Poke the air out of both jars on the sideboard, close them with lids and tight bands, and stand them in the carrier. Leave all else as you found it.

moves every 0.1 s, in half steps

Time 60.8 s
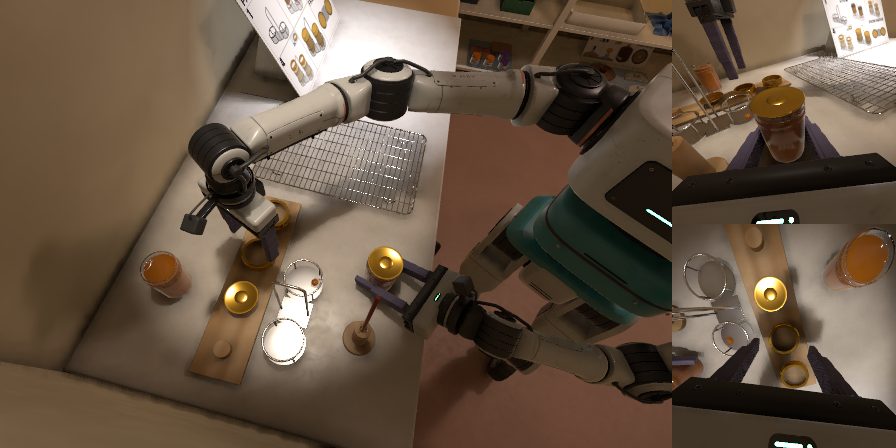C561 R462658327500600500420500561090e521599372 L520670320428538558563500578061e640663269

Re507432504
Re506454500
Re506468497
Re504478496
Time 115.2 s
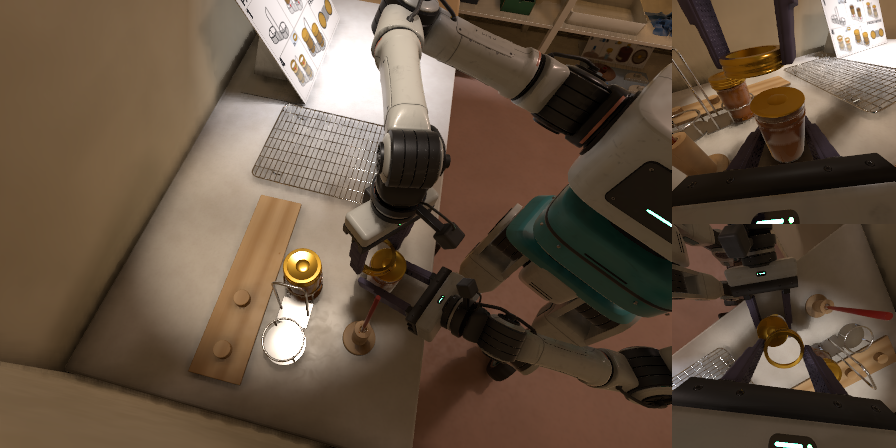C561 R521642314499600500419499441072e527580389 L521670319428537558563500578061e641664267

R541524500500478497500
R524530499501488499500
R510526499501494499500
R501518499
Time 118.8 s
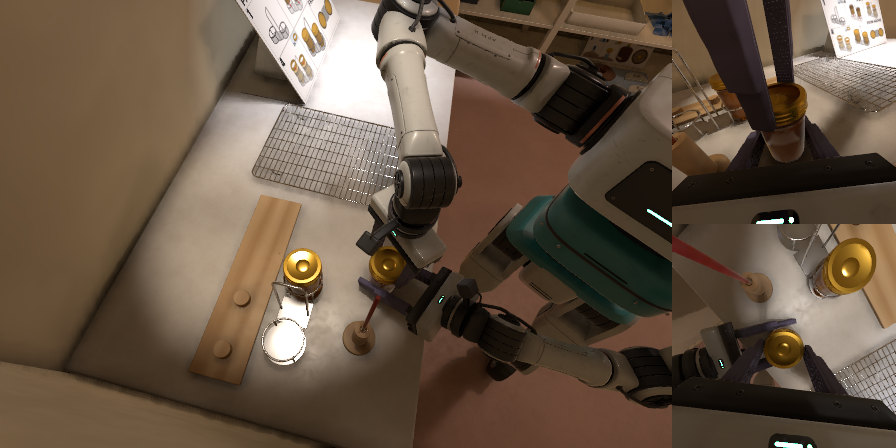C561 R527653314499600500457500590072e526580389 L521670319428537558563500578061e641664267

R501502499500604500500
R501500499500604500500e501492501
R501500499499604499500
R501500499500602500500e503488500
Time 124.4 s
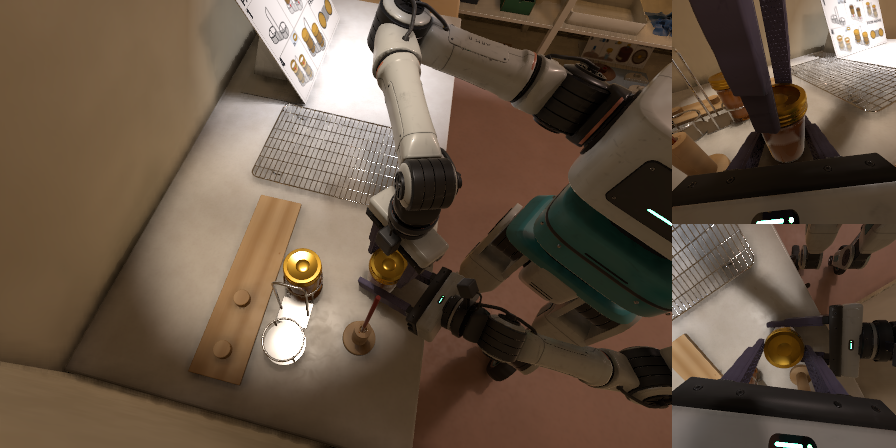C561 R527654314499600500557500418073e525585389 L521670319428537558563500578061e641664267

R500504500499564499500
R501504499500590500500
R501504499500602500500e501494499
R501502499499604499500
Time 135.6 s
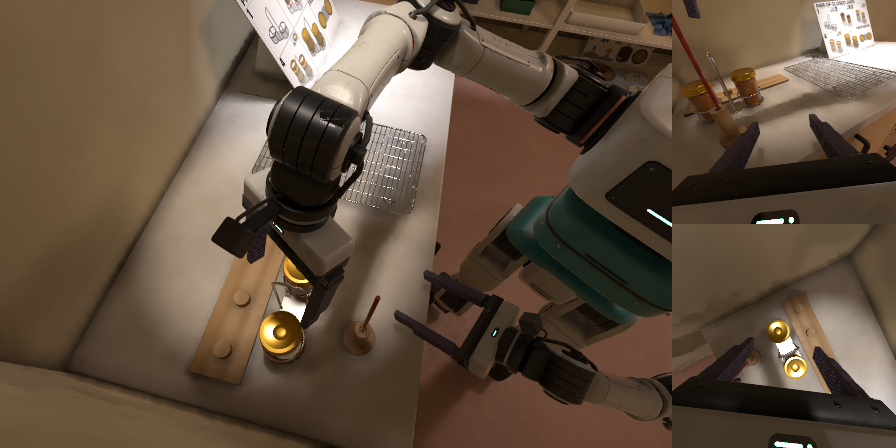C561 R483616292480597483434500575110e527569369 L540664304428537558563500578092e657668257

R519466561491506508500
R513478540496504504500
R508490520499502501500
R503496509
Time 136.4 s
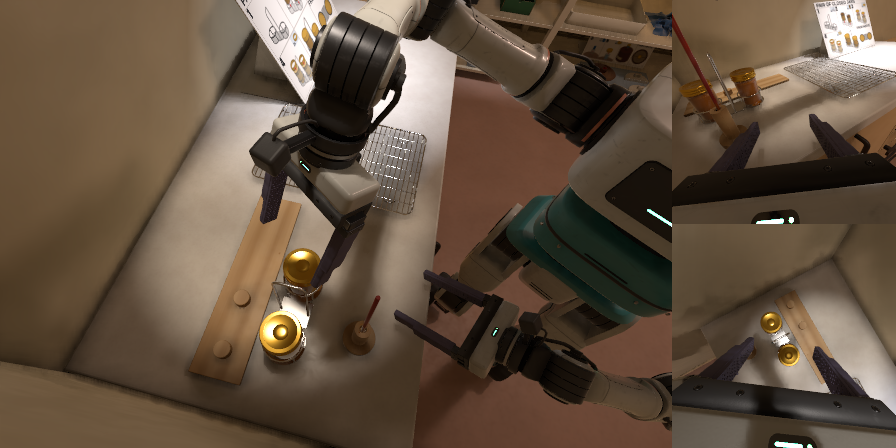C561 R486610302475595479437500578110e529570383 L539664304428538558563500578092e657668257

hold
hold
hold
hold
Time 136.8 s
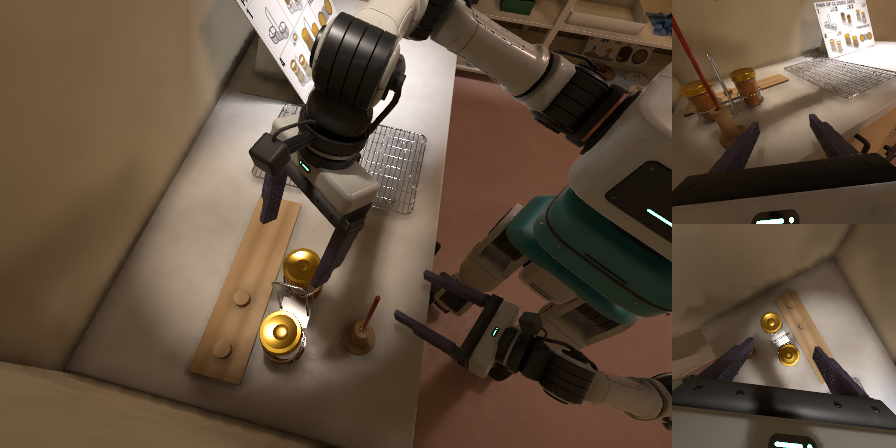C561 R486611302475595479437500578110e529570383 L539664304428538558563500578092e657668257

hold
hold
hold
hold
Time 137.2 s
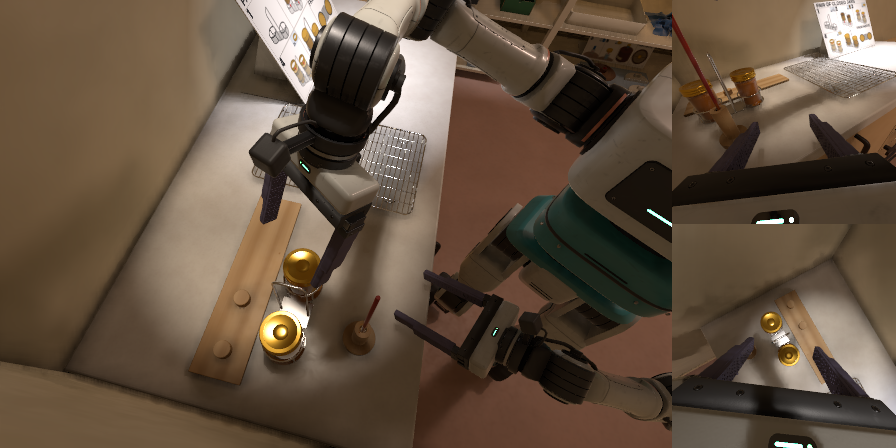C561 R486611302475595479437500578110e529570383 L539664304428538558563500578092e657668257

hold
hold
hold
hold
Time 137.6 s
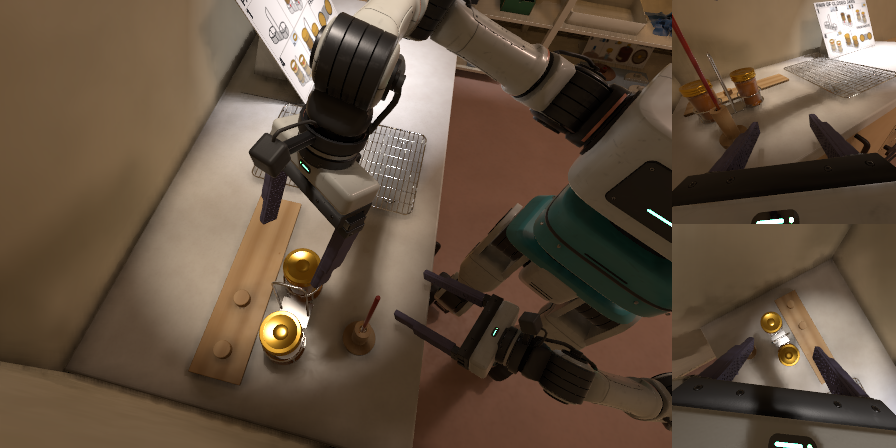C561 R486611302475595479437500578110e529570383 L539664304428538558563500578092e657668257

done
